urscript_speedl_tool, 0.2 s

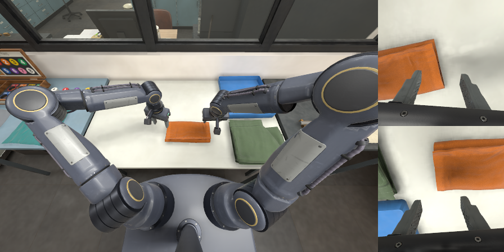R 115 573 391, -1 95 31, -100 0 -2, 59. L -148 602 392, 0 100 1, -95 0 32, 59. Base. Head 0 58. Camera 1514, 0 85 53, 100 0 0

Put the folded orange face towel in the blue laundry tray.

speedl(in_tool([0.006, 0.038, 0.093, 0.01, 0.00, 0.03]), a=5) # right
rq_move(118) # right
speedl(in_tool([-0.050, -0.063, 0.048, -0.06, -0.29, -0.32]), a=5) # left
rq_move(118) # left
set_base([0.000, 0.000, 0.00])
set_head([0.00, 0.00])
